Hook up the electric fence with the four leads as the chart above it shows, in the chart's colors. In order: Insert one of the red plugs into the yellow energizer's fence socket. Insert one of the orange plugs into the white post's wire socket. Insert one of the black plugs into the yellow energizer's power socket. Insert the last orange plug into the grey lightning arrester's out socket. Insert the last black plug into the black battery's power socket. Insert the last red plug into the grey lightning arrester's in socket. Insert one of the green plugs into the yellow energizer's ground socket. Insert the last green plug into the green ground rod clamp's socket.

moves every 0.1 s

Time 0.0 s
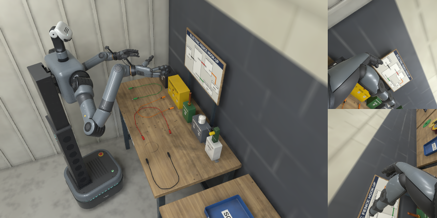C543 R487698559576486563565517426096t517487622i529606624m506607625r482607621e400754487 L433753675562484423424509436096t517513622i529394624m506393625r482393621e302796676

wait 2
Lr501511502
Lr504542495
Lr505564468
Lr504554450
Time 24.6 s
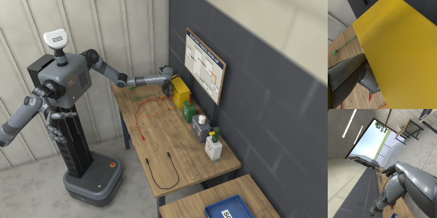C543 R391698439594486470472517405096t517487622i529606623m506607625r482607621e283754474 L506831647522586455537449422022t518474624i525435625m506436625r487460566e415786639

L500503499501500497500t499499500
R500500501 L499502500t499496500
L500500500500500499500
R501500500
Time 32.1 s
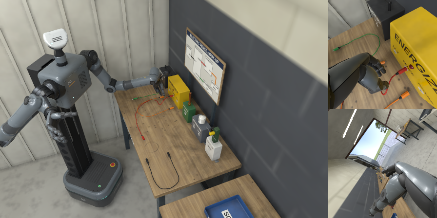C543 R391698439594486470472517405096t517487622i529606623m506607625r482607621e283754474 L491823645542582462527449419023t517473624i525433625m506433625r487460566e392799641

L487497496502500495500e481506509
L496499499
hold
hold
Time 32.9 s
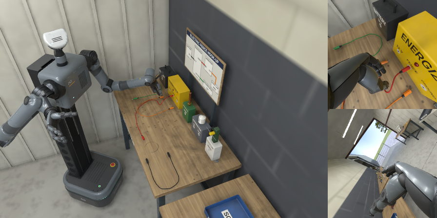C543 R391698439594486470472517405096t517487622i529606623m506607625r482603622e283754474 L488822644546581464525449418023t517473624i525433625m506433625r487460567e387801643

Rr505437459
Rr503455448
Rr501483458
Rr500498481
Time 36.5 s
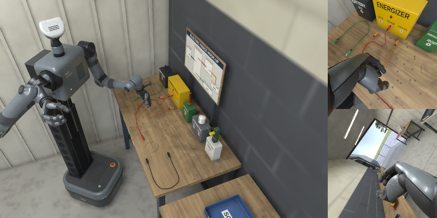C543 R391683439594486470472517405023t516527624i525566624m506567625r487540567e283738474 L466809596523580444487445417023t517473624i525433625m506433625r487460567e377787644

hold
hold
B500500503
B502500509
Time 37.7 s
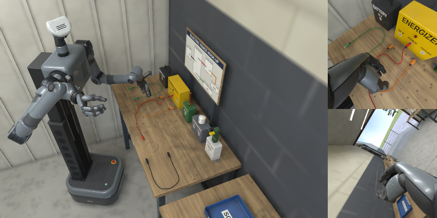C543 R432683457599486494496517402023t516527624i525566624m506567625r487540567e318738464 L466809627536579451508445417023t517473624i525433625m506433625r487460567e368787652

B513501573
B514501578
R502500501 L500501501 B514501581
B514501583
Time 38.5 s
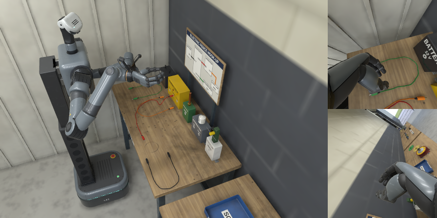C543 R492683518591486540542517411023t516527624i525566624m506567625r487540567e388738472 L443809685554579473545445430023t517473624i525433625m506433625r487460567e345787661

L500500500 B513501578
B512501574
B512501569
R498499499 B511501564
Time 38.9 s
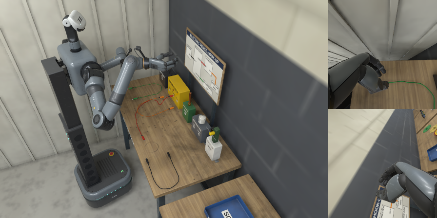C543 R509683555579486559561517422023t516527624i525566624m506567625r487540567e418738486 L424809706559579486560445442023t517473624i525433625m506433625r487460567e333787661

B510501558
R499500499 B509501551
L500500499 B508501543
L501500499 B506501535
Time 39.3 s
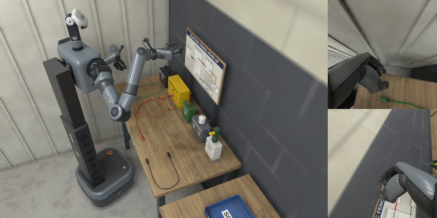C543 R516683582569486571572517433023t516527624i525566624m506567625r487540567e436738501 L408809719561579496568445452023t517473624i525433625m506433625r487460567e325787660

R499500498 B504501527
B503501519
R499499498 L500499499 B502501511
R500499498 L501499499
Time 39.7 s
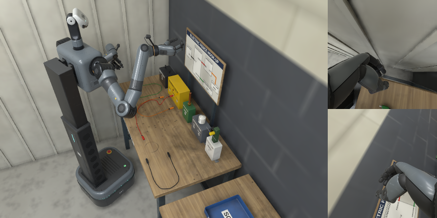C543 R517683593564486575576517438023t516527624i525566624m506567625r487540567e443738507 L401809723561579499571445456023t517473624i525433625m506433625r487460567e323787659

hold
hold
hold
hold
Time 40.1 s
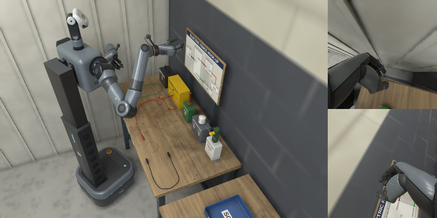C543 R517683593564486575576517438023t516527624i525566624m506567625r487540567e443738507 L401809723561579500571445456023t517473624i525433625m506433625r487460567e323787659

hold
B500500500
R500501501501499500500
R500503505503497502500
R499505511507493504500
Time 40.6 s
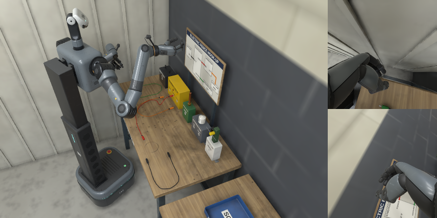C543 R517683594563485576577519440023t516527624i525566624m506567625r487540567e443739507 L401809723561579499571445456023t517473624i525433625m506433625r487460567e323787659

R498508517512490506500e501505502
R497511523516486508500e500507503
R495513528521483511500e501510505
R492513531526480514500e501512507
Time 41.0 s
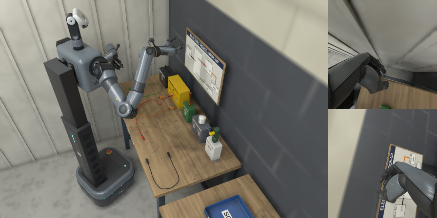C543 R515687603550473582584540463023t516527624i525566624m506567625r487540567e443742509 L401809723561579499571445456023t517473624i525433625m506433625r487460567e323787659

R489512532530478518500e501514508
R487510533535476522500e501516509
R486508533540474527500e501517511
R487505530544473531500e501518512
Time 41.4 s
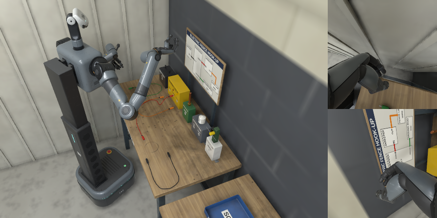C543 R510691617536444575568570520023t516527624i525566624m506567625r487540567e444748513 L401809723561579500571445456023t517473624i525433625m506433625r487460567e323787659

R488502526548473536500e501519513
R492501521550473541500e502519515
R498502517552473545500e502519517
R505506513554473548500e502519518
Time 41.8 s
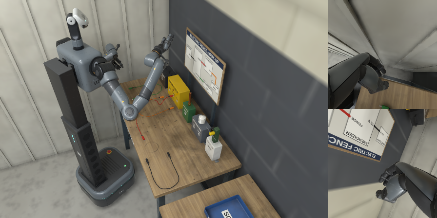C543 R507691626553425539507550586023t516527624i525566624m506567625r487540567e445757520 L401809723561580500571445456023t517473624i525433625m506433625r487460567e323787659

R513512510555474551500e501519519
R520522509555477554500e502518521
R522531511555479555500e502516522
R526546514553482557500e501516524
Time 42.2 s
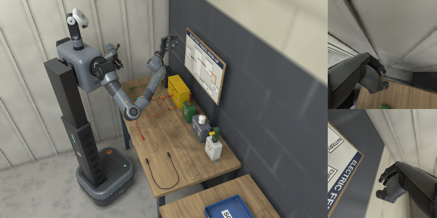C543 R516701629592464514471458586023t516527624i525566624m506567625r487540567e446765529 L401809723561579500571445456023t517473624i525433625m506433625r487460567e323787659

R523557518551486556500e500518526
R518569522548490555500e500516526
R509578526544495554500e500514525
R500583528539500552500e499513526
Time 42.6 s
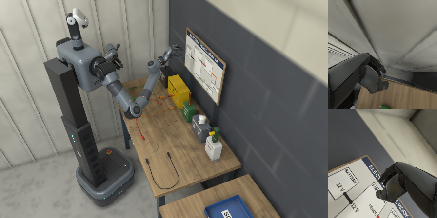C543 R524732639592530527522407529023t516527624i525566624m506567625r487540567e446772540 L401809723561579500571445456023t517473624i525433625m506433625r487460567e323787659

R492586525535505551500e495513526
R485586518531511550500e490515525
R477583513526515548500e487515525
R469578512521516544500e486514524
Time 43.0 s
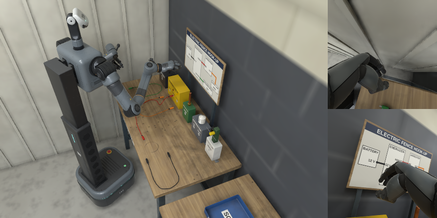C543 R516770648559570541580444481023t516527624i525566624m506567625r487540567e442778551 L401809723561580500571445456023t517473624i525433625m506433625r487460567e323787659

R462569512515517539500e487512522
R458561511510516534500e488510521
R457550509506514529500e489508518
R459540508503512525500e491506516
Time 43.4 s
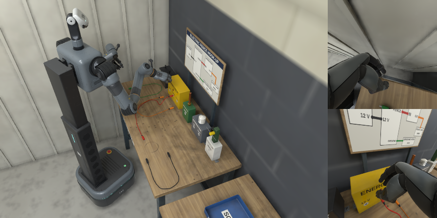C543 R498798653529584546589494454023t516527624i525566624m506567625r487540567e436783559 L401809723561579499571445456023t517473624i525433625m506433625r487460567e323787659

R463531506501510520500e493504514
R470523504500507515500e494503511
R478516502499505511500e495502508
R486509501499503507500e497501505
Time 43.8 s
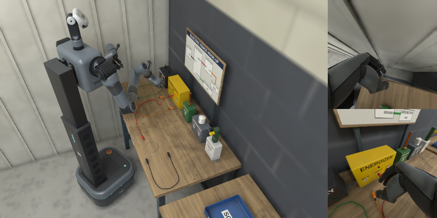C543 R484809655514589544581515444023t516527624i525566624m506567625r487540567e433784564 L401809723561579499571445456023t517473624i525433625m506433625r487460567e323787659

hold
R499500500500500501500
hold
hold
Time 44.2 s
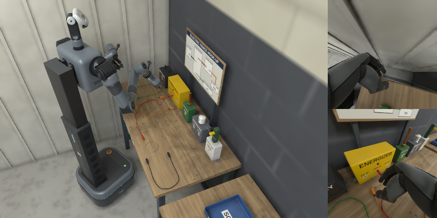C543 R482810655512589543580517443023t516527624i525566624m506567625r487540567e433784564 L401809723561579499571445456023t517473624i525433625m506433625r487460567e323787659

R499503501499504498500
R497508502499508496500
R495512503499511495500
R494515504499513494500
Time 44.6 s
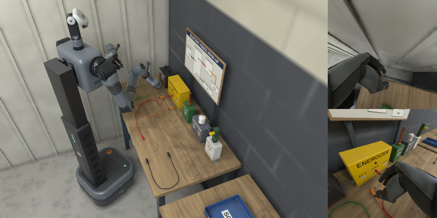C543 R481813655522589540573512433023t516527624i525566624m506567625r487540567e431785568 L401809723561579499571445456023t517473624i525433625m506433625r487460567e323787659

R493518504501515497500
R493519504503516501500
R494519504504516504500
R494519504504515507500e490501516
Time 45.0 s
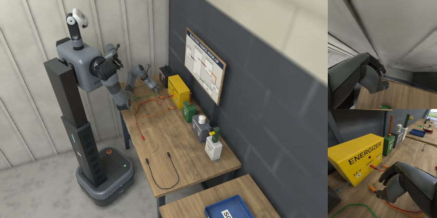C543 R478822657529588537555516418023t516527624i525566624m506567625r487540567e426786575 L401809723561579500571445456023t517473624i525433625m506433625r487460567e323787659

R494519504505514508500e491500515
R495518503504514507500e491500514
R495515503503511506500
R496511502502508504500
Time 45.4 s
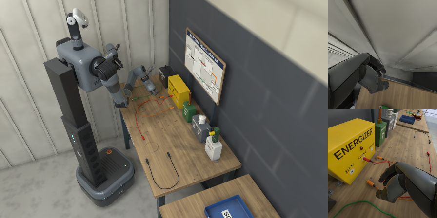C543 R476829659528589537537525411023t516527624i525566624m506567625r487540567e422786581 L401809723561579499571445456023t517473624i525433625m506433625r487460567e323787659

R498506501
hold
R500499500500500500500
hold
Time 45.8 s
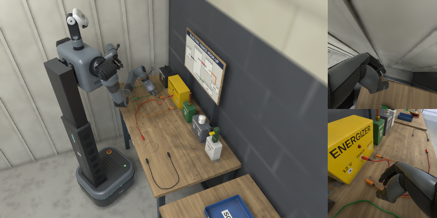C543 R476830659528589537535526410023t516527624i525566624m506567625r487540567e421786582 L401809723561579499571445456023t517473624i525433625m506433625r487460567e323787659

R502500500499500501500
R508504501496500503500
R514507503492499506500
R518509504489499509500
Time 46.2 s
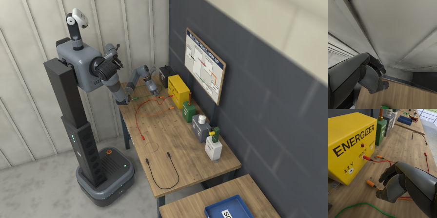C543 R480832659522593529534521408023t516527624i525566624m506567625r487540567e424785586 L401809723561579500571445456023t517473624i525433625m506433625r487460567e323787659

R519510504487499510500
R519512504487499510500
R517513505487500509500
R512514505488500509500
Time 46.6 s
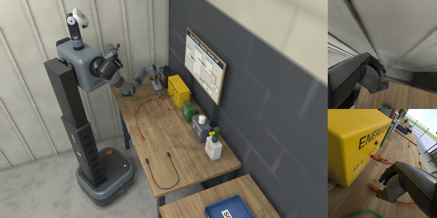C543 R487838660508599510532507406023t516527624i525566624m506567625r487540567e432778600 L401809723561579500571445456023t517473624i525433625m506433625r487460567e323787659

R508514504490499508500
R505512502494499504500
R501509500498500501500
R499506499
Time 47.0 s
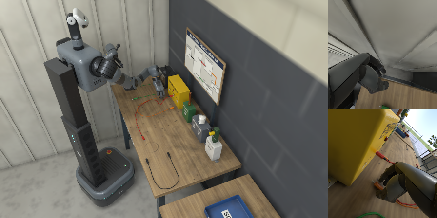C543 R488842661502600503532502405023t516527624i525566624m506567625r487540567e435771609 L401809723561579499571445456023t517473624i525433625m506433625r487460567e323787659

R500504499
hold
hold
hold
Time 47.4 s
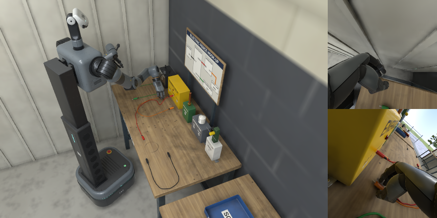C543 R488843661502600503532502405023t516527624i525566624m506567625r487540567e435771609 L401809723561579499571445456023t517473624i525433625m506433625r487460567e323787659

hold
hold
R499501500
R500502500
R500503500
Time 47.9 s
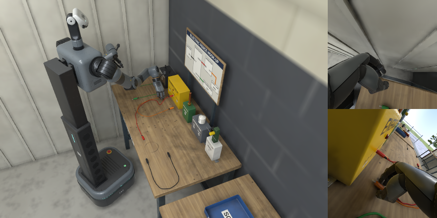C543 R488844661502600503532502405023t516527624i525566624m506567625r487540567e435771609 L401809723561579499571445456023t517473624i525433625m506433625r487460567e323787659

R500504500
R500504500
R500500500
hold
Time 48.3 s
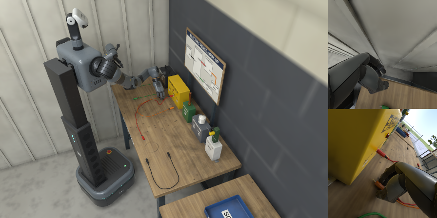C543 R488844661502600503532502405023t516527624i525566624m506567625r487540567e435770610 L401809723561579499571445456023t517473624i525433625m506433625r487460567e323787659

hold
hold
R500500500
hold
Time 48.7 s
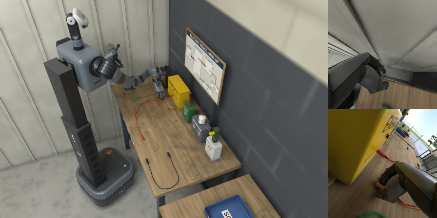C543 R488844661502600503532502405023t516527624i525566624m506567625r487540567e435770610 L401809723561579499571445456023t517473624i525433625m506433625r487460567e323787659

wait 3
R500501500
hold
hold
R499500500
R498500499
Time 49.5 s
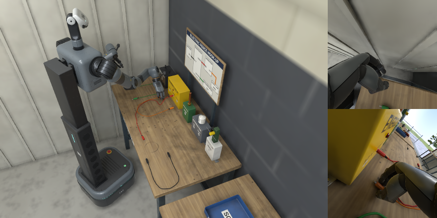C543 R488844661502600503532502405023t516527624i525566624m506567625r487540567e435771610 L401809723561579499571445456023t517473624i525433625m506433625r487460567e323787659

R498501499
R499502499
R500503500
hold
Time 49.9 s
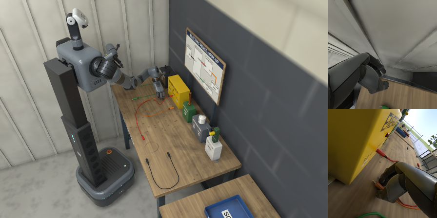C543 R488845660502600503532502405023t516527624i525566624m506566624r487540567e435771610 L401809723561579500571445456023t517473624i525433625m506433625r487460567e323787659

hold
R500502500
hold
Rt500503500i500499501m500498501
R500503500499500501500t500506500i500496501m500496501
Ri500496500
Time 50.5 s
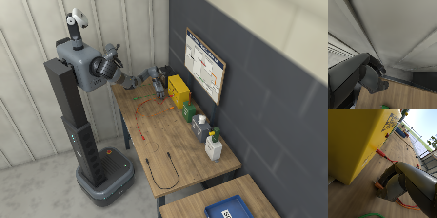C543 R488844660502600502532501405018t516530624i525565625m506564625r487540567e435770610 L401809722561579500571445456023t517473624i525433625m506433625r487460567e323787659

Rt500505500i499494500m500495500
R499504501t500504500i499493499m500494500
Rt500504500
Rt501500500i500497499m500495500
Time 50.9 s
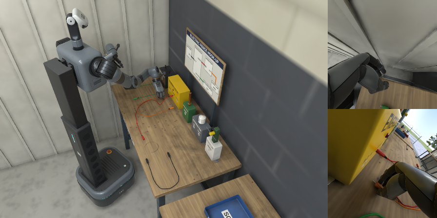C543 R488844660502600501532501405011t516533624i525561625m506559625r487540567e435770611 L401809722561579500571445456023t517473624i525433625m506433625r487460567e323787659

Rt502515495i499492497m500494497r500500499
Rt504530487i499485494m500487493r500500497
R499504501500500500500t506541477i498479491m500482489
R500503500t506539479r500500497
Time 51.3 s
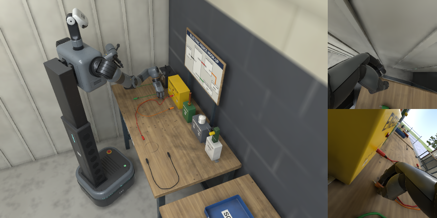C543 R488845660502600501532501405007t516536623i525560624m506558624r487540564e435770611 L401809723561579499571445456023t517473624i525433625m506433625r487460567e323787659

Ri498479491r500500497
Rr500500497
Rr500500497
hold
Rr500500497
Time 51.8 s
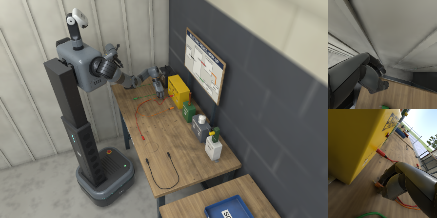C543 R488845661502600501532501405007t516536623i525560625m506558624r487540560e435770611 L401809723561579500571445456023t517473624i525433625m506433625r487460567e323787659

hold
R500501500
R500491498r500501499
R502479493501500499500
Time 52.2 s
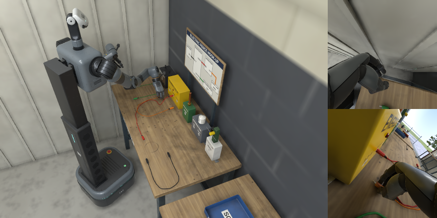C543 R488843660502600502532501405007t516536623i525560625m506558624r487541558e435771610 L401809723561579499571445456023t517473624i525433625m506433625r487460567e323787659

R507470479503499495500
R510466465504499492500r500501499
R512465457505500490500
R513466456505500490500
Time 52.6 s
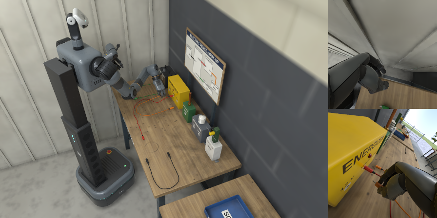C543 R492829648512599508534503406007t516536623i525560625m506558624r487542557e434781591 L401809723561579499571445456023t517473624i525433625m506433625r487460567e323787659

R513467457504500490500e499512453
R513467458504500490500e498508456
R513468458504500490500e490508462
R514470456504500491500e482508469
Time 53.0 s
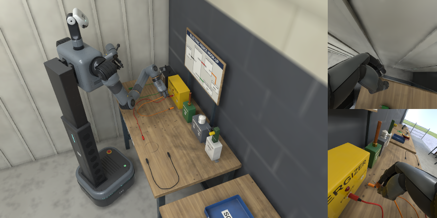C543 R498815630526595515535505406007t516536623i525560625m506558624r487542557e431785572 L401809723561579499571445456023t517473624i525433625m506433625r487460567e323787659

R515476453502501491500e482506471
R516483451500501492500
R517491450498501493500
R518497450496501494500
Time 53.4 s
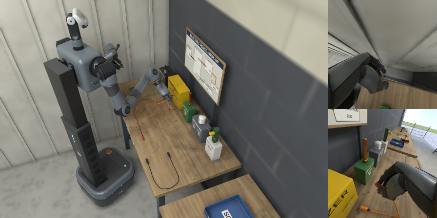C543 R505807610537592516534502406007t516536623i525560625m506558624r487542557e425786558 L401809723561579499571445456023t517473624i525433625m506433625r487460567e323787659

R518500450495501494500
R517501449495501494500e495492464
R516501449495501495500e496490465
R517500449495501497500e496489469
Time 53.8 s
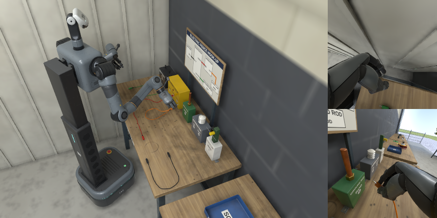C543 R513807587544589509533493406007t516536623i525560625m506558624r487542557e423783543 L401809723561579499571445456023t517473624i525433625m506433625r487460567e323787659

R518500450494501499500e497489473
R518500450494501500500e499489476
R518500450494501501500e500489478
R518500450493501502500e502489479
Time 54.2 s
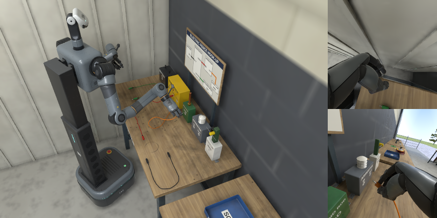C543 R520807565544590501532485406007t516536623i525560625m506558624r487542557e422779532 L401809723561579499571445456023t517473624i525433625m506433625r487460567e323787659

R518501450493501503500e503488481
R518503450494502503500e504488483
R518507450495502505500e505489486
R518512451496501506500e507490488
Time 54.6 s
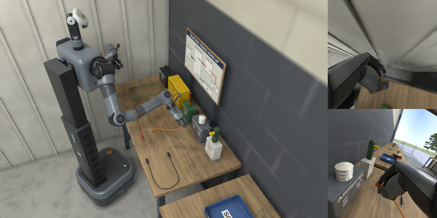C543 R528809543539592492531479407007t516536623i525560625m506558624r487542557e424774525 L401809723561579499571445456023t517473624i525433625m506433625r487460567e323787659

R518518453496500508500e509490491
R518523455497500509500e513491495
R518525456498501510500e516492498
R517526456498501510500e519492500
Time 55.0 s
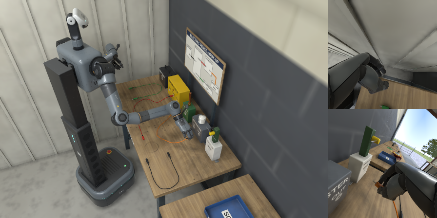C543 R535818522526596488533480408007t516536623i525560625m506558624r487542557e429770522 L401809723561579499571445456023t517473624i525433625m506433625r487460567e323787659

R517526456498500510500
R517525458498500510500
R513520467498500508500
R509514478499500505500
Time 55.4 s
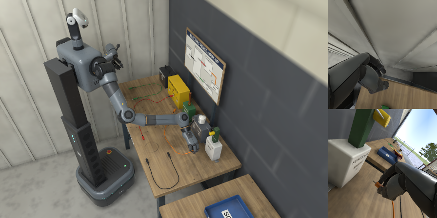C543 R541829505512598486536482408007t516536623i525560625m506558624r487542557e438766524 L401809723561579499571445456023t517473624i525433625m506433625r487460567e323787659

R504507489499500503500
hold
hold
hold
